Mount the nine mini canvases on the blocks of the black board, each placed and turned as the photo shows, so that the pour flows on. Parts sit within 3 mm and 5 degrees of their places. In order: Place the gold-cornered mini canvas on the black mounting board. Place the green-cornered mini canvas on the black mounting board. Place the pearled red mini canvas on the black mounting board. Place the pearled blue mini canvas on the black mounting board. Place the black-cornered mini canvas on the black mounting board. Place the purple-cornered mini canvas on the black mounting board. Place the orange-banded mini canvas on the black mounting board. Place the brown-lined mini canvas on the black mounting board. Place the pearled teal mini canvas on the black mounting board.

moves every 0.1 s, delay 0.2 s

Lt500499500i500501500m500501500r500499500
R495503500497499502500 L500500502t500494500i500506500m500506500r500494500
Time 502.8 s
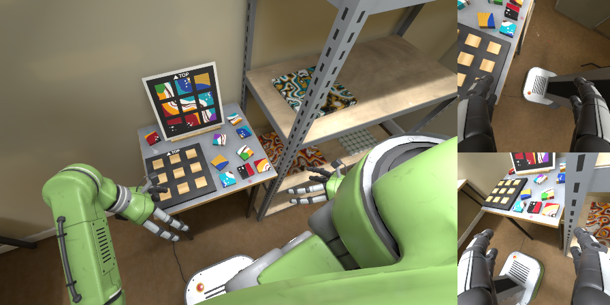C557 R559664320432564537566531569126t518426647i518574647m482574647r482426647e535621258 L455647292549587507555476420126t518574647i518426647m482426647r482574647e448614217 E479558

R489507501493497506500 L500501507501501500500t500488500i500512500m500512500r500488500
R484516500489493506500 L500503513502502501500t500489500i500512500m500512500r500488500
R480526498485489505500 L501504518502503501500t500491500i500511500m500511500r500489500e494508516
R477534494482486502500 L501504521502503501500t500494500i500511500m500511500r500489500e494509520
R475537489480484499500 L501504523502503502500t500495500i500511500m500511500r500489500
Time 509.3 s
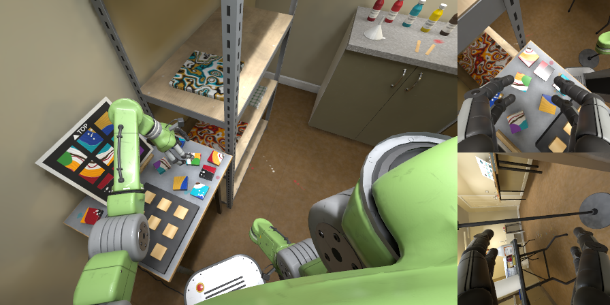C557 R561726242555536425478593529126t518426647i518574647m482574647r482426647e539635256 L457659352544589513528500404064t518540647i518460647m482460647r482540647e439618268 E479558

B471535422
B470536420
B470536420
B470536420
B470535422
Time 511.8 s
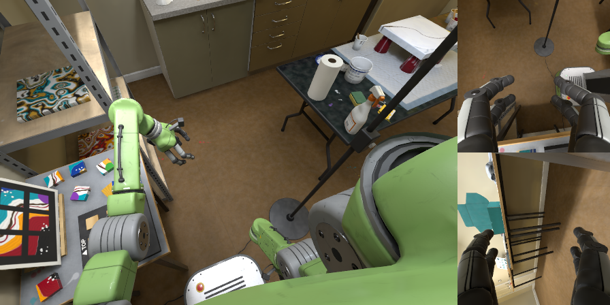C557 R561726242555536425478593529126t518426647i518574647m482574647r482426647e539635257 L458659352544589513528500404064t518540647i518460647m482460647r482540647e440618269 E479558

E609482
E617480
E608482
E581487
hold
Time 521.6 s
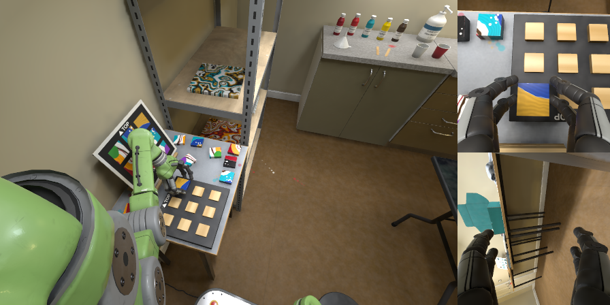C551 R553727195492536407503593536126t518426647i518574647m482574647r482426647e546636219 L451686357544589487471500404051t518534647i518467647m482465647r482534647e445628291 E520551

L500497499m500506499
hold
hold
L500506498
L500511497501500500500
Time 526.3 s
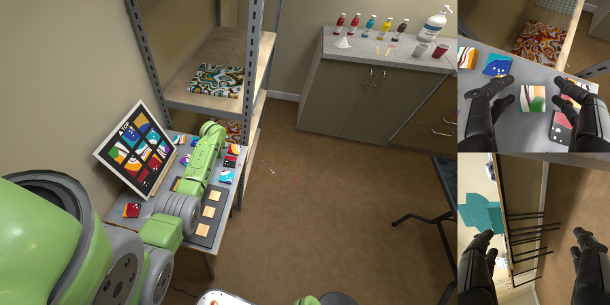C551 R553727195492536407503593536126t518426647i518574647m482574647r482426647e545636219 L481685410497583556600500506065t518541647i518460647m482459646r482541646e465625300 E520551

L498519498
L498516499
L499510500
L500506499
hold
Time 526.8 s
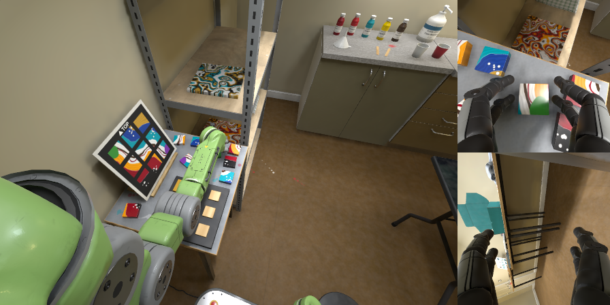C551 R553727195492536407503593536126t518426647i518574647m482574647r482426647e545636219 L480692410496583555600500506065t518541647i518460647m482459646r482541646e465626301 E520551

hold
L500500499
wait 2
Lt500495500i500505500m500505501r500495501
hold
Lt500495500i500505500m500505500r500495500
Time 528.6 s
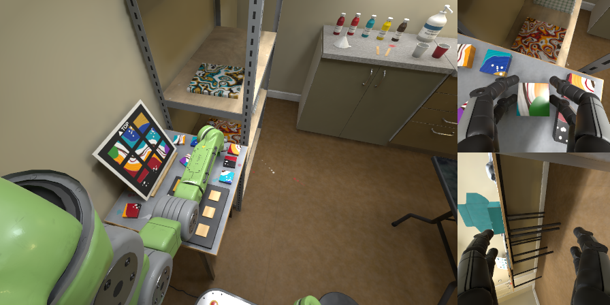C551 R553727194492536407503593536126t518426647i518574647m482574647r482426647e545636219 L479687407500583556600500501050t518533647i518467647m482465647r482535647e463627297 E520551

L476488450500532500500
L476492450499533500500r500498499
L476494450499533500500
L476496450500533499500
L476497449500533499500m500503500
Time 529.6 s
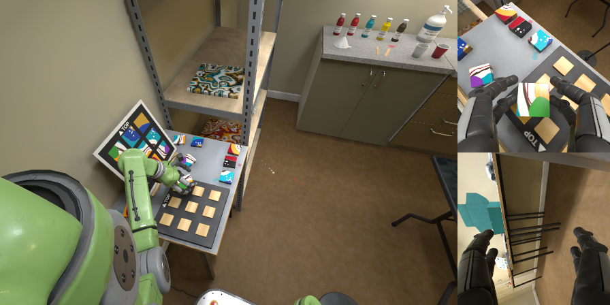C550 R553727195492536407503593536126t518426647i518574647m482574647r482426647e546636220 L456677355551583524541501409051t518534647i518466647m482465647r482535646e451630267 E520551

L478507454499531500500m500504499
Re500501500 L482508460499526501500e497486501
L487509469499520501500r500496500
L492510479499514500500
L496509489499508500500
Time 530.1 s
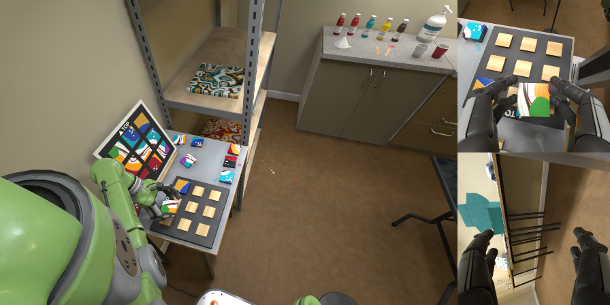C550 R553727195492536407503593536126t518426647i518574647m482574647r482426647e546637220 L444680328556583493485501401051t518534647i518466647m482466647r482535647e449626267 E520551

L498504496
hold
Lm500504500
Lr500495500
L500503499r500495499
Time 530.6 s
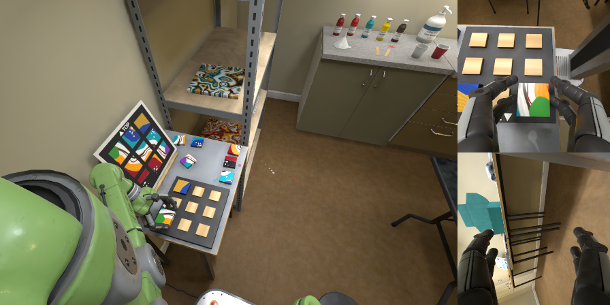C550 R553728195492536407503593536126t518426647i518574647m482574647r482426647e546637219 L441684323554583485472501404051t518534647i518466647m482466646r482535647e448625267 E520551

L500509500499500500500
L499511501
L500510501m500505499
L500508500
L500506499
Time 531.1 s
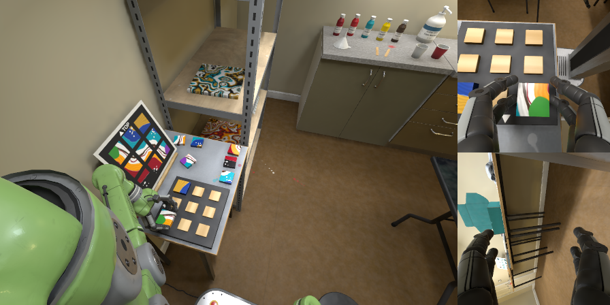C550 R553728195492536407503593536126t518426647i518574647m482574647r482426647e546637220 L441688323554583484472499404051t518534647i518466647m482465647r482534647e448627268 E520551

L500503499
hold
Lm500505500
Lm500506500
hold
Lt500506500i500494500m500499500r500501500
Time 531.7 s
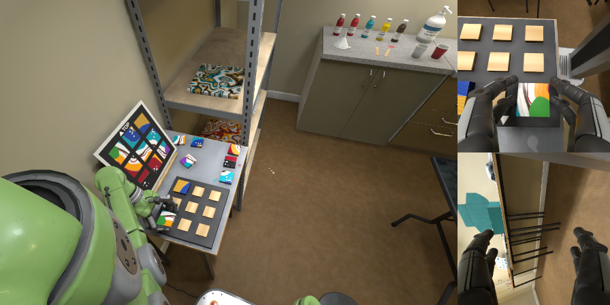C550 R553728195492536407503593536126t518426647i518574647m482574647r482426647e546637220 L441690323554583484472500404051t518534647i518466647m482466647r482534647e448629268 E520551

Lt500507500i500493500m500497500r500503500
Lm500496500r500504500
Lm500496500r500505500
Lm500495500
Lm500495500
L500499500500501500500m500495500
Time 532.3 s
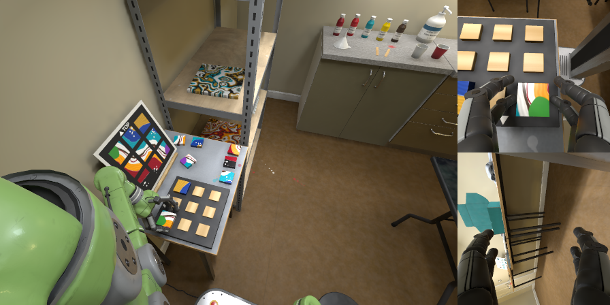C550 R553728195492536407503593536126t518426647i518574647m482574647r482426647e546637220 L441690323554583484472500404064t518540647i518460647m482464646r482538646e448629268 E520551

L500497500m500495500
L499491499500498500500m500498500
Re500501500 L497485498500493499500e500485497
L491483497500486498500m500501500
L484486495499476497500
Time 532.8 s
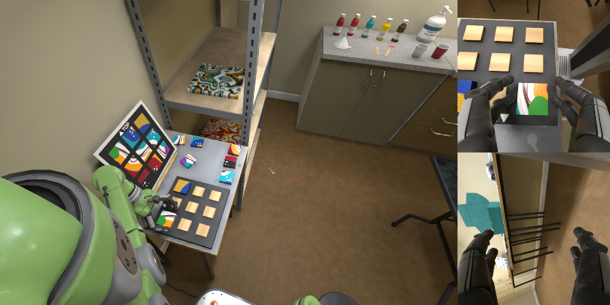C551 R553728195492536407503593536126t518426647i518574647m482574647r482426647e546637219 L440688323554583485474500403065t518541647i518460647m482458646r482540646e448628268 E520551

L479491495500469496500
L476494496501465496500
L475496498501464496500
L474497501501464496500
L473499505502464496500
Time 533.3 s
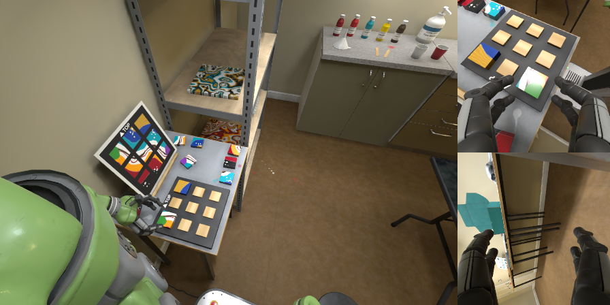C550 R553729195492536407503593536126t518426647i518574647m482574647r482426647e546638220 L430683322560579517527500404065t518541647i518460647m482459646r482540646e450624262 E520551

L472500509503464497500
L472501511503464497500
L471502514504465498500
L473504515504467499500
L476504515503471500500
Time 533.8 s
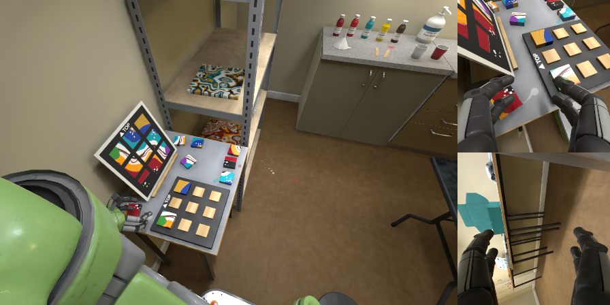C550 R553729195492536407503593536126t518426647i518574647m482574647r482426647e546638220 L414682328540573556582499443065t518541647i518460647m482459646r482540646e455627257 E520551

L481506512502478500500
L488507509502485500500
L493506505502491500500
hold
hold
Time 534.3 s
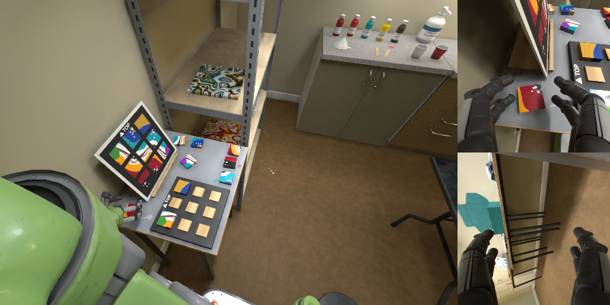C550 R553729195492536407503593536126t518426647i518574647m482574647r482426647e545638220 L402685335514569571598499482065t518541647i518460647m482459646r482540646e460629254 E520551

L501500500
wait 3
L501500501
hold
L500500500
hold
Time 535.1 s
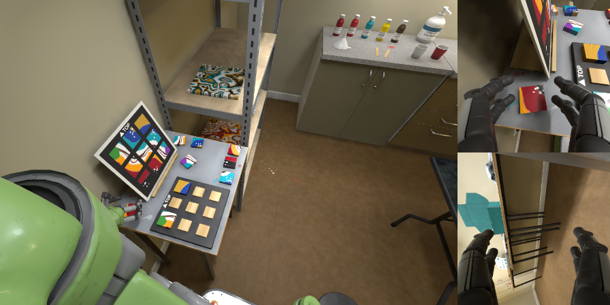C550 R553729195492536407503593536126t518426647i518574647m482574647r482426647e546638220 L402686335512569571599500483065t518541647i518460647m482459646r482540646e461629254 E520551

hold
L499510500r500501500
L499519500
L499518500500500501500
L499514499
L500509499
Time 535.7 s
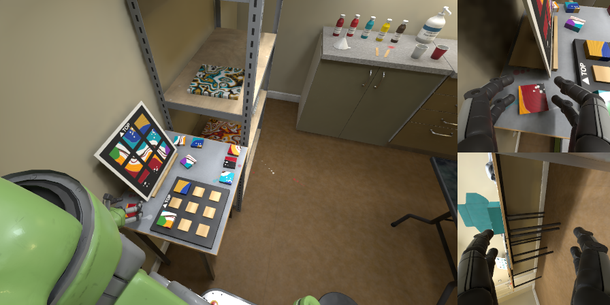C550 R553729195492536407503593536126t518426647i518574647m482574647r482426647e545638220 L402690335513569571599499483065t518541647i518460647m482459646r482540646e460631255 E520551

L501504500
L501501500
hold
hold
Lt500495500i500505500m500505500r500495500
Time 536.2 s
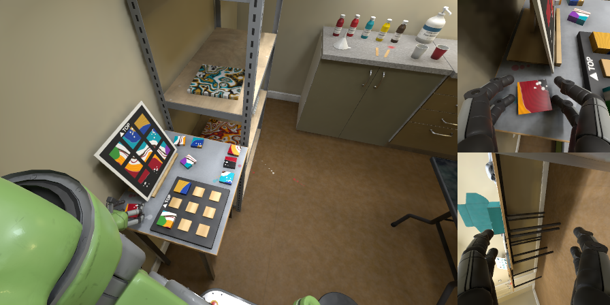C550 R553729195492536407503593536126t518426647i518574647m482574647r482426647e545638220 L402695335512569571599500483065t518541647i518460647m482459646r482541646e459632255 E520551

hold
Lt500495500i500505500m500505500r500495500
Lt500499500i500502500m500502500r500498500
Lt500491498i500513497m500513498r500487498
Lt500482496i500525493m500525494r500475494
L500499500t500479494i500530491m500531491r500469491
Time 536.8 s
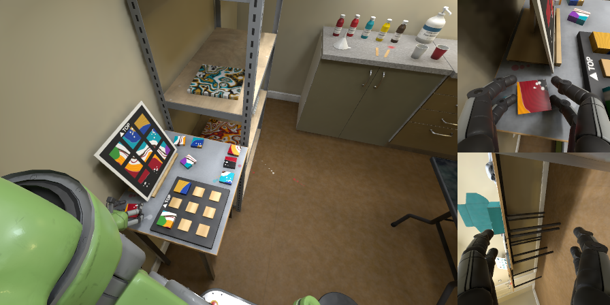C550 R553729195492536407503593536126t518426647i518574647m482574647r482426647e545638220 L402695335512569571599500483055t518536647i518465647m482464646r482536647e459632255 E520551

L500496500t500506501i500491502m500500501r500500501
L501490498
L504482496t500515504
L512479489500503500500r500499500
L525480478500509500500
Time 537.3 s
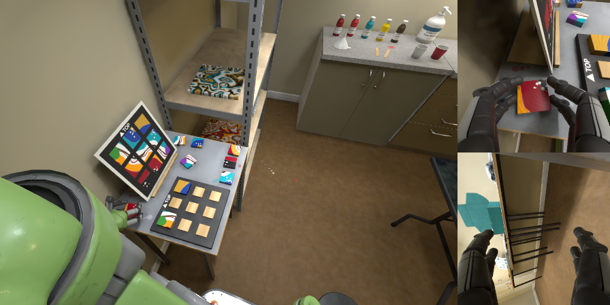C550 R553729195492536407503593536126t518426647i518574647m482574647r482426647e546638219 L402692335512569571599500483044t518531646i518471646m482465647r482535647e460631254 E520551

L535484471500517500500m500502499r500498499
L541487469500525499500
L542490474500532499500m500503499
L540494482500535499500r500497499
L537496492500536499500
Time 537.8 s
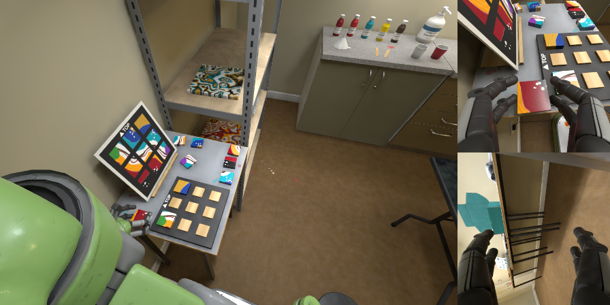C550 R553729195492536407503593536126t518426647i518574647m482574647r482426647e545638220 L419682322532569565590500455052t518534647i518466646m482465647r482535647e468626252 E520551

L535497501500536499500r500497500
L534497508500536499500m500503500
L535498514500536499500r500497500
L538499518500535500500m500504500e474503518
L540500520500535500500r500496500
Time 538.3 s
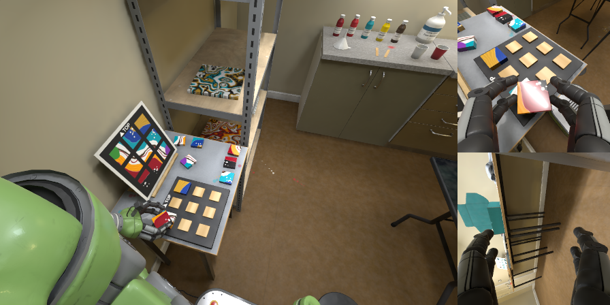C550 R553729195492536407503593536126t518426647i518574647m482574647r482426647e546638220 L440680320565569531543500410052t518534647i518466646m482465647r482535647e461624253 E520551

L543501519500535499500
L548502519500535499500
L549503516500532499500m500504499
L546504512500526500500
L538506508501517500500r500495499
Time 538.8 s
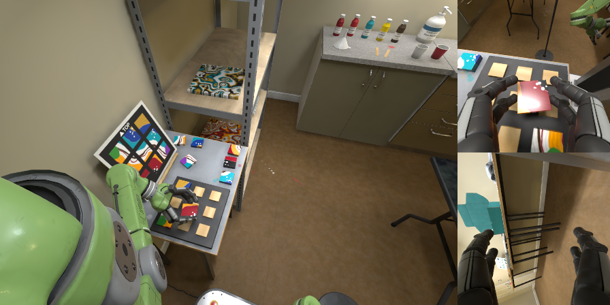C550 R553728195492536407503593536126t518426647i518574647m482574647r482426647e545638219 L464681328570569484479499402052t518534647i518466646m482465647r482535647e450624266 E520551

L525507505501507499500m500504499
L514506502501502499500
Lm500505499
hold
hold
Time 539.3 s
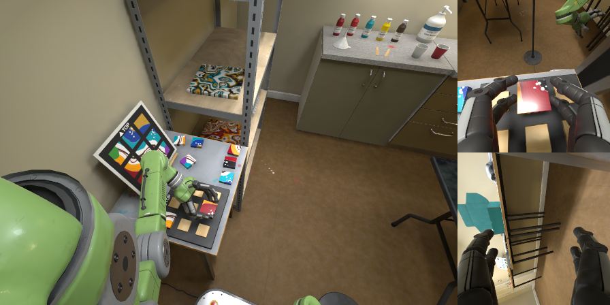C550 R553728195492536407503593536126t518426647i518574647m482574647r482426647e545638219 L478684331566569469458500409052t518534647i518466646m482465646r482534647e451625276 E520551

hold
L500505499499498497500m500506500
L499511499499497495500r500495499
L499512499500498496500
L500510499
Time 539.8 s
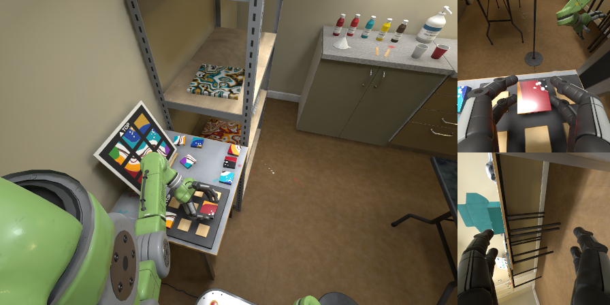C550 R553728195492536407503593536126t518426647i518574647m482574647r482426647e545638219 L478686331568567470460500408052t518534647i518466646m482465647r482534647e450625276 E520551

L500507499
L500504499m500506499
hold
Lr500494500
L500500499
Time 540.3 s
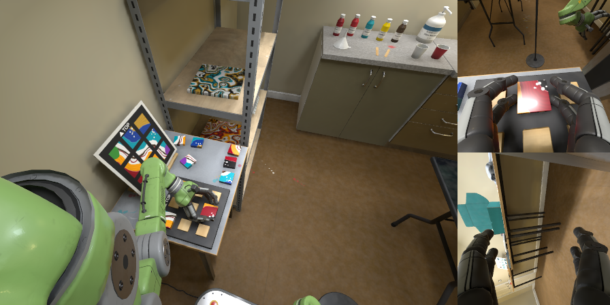C550 R553728195492536407503593536126t518426647i518574647m482574647r482426647e545638219 L478690331570565471461501408052t518534647i518466646m482466647r482534646e450628276 E520551

hold
Lm500507499r500494499
hold
Lt500506500i500494500m500501499r500500499
Lt500507500i500493500m500498499r500503499
Lm500497499r500504500
Lm500496500r500504500
Lm500496500r500504500
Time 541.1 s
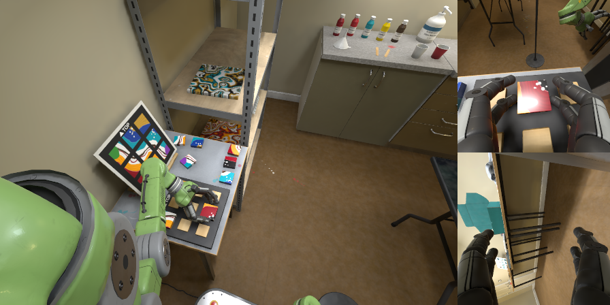C550 R553728195492536407503593536126t518426647i518574647m482574647r482426647e545638219 L478690331570565471461501408062t518539647i518461646m482464646r482536646e450628276 E520551

Lr500504500
L500498500m500497500r500504500
L500496500r500503501
L501491501r500501501
L503485504e501498501
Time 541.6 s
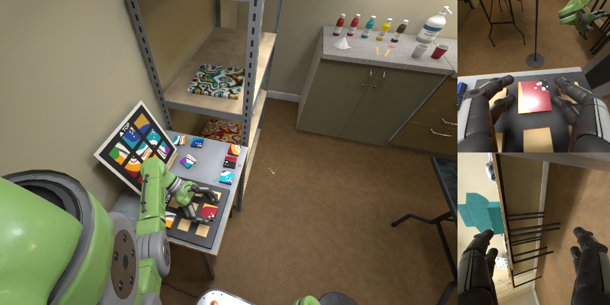C550 R553728195492536407503593536126t518426647i518574647m482574647r482426647e545638219 L478690331570565471461501408065t518541647i518459646m482460646r482541646e450628276 E520551

L507482514500499500500r500499500
L513485527500497500500
L517489538499496500500
L520494545499496500500
L521497548500496500500
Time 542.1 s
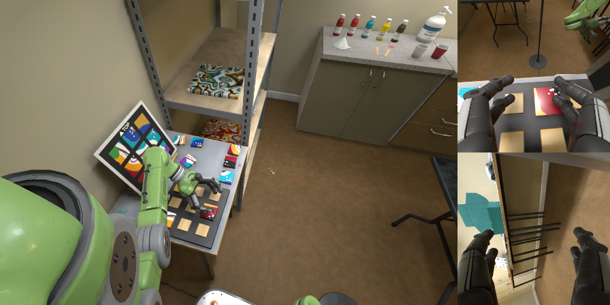C550 R553728195492536407503593536126t518426647i518574647m482574647r482426647e545638219 L482682340571565473464501407065t518541647i518459646m482459646r482541647e450626281 E520551

L521499548500495501500
L519501544501495501500
L517504537501496500500
L513506528501497500500
L507508518501497501500
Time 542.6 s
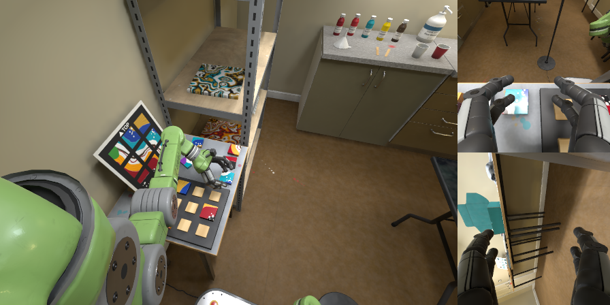C551 R553728195492536407503593536126t518426647i518574647m482574647r482426647e545638218 L493682365572565477470499405065t518541647i518459646m482459646r482541647e452622302 E520551

L503507509
R500500499
L501500499
hold
hold
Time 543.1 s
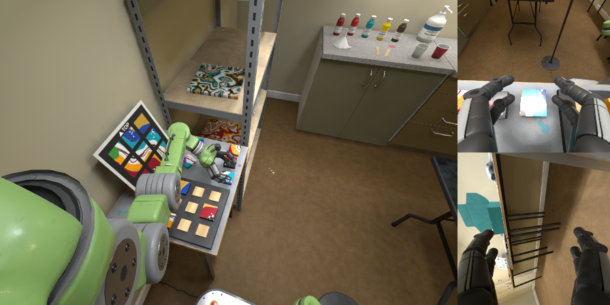C551 R553728195492536407503593536126t518426647i518574647m482574647r482426647e545638218 L497685372573565479473499404065t518541647i518459646m482459646r482541647e453619312 E520551

hold
hold
L499499499
hold
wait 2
L500509498t500498500i500503500m500504500r500497500
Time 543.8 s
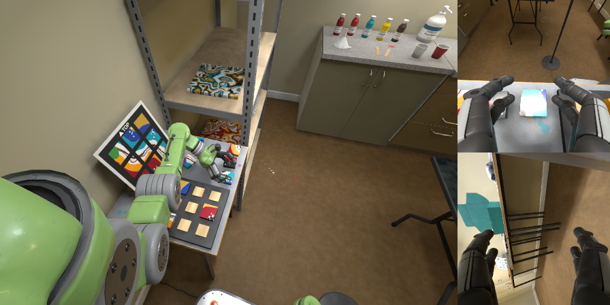C551 R553728195492536407503593536126t518426647i518574647m482574647r482426647e545638218 L496685372573566479473500404065t518541647i518459646m482459646r482541647e453619311 E520551

L500519498t500491499i500513499m500513499r500487498
L500519499t500497500i500505500m500505500r500495500
L500513499t500501500i500499500m500499500r500501500
L500508499m500494501r500506501
L500505499t500502500m500495501r500504500
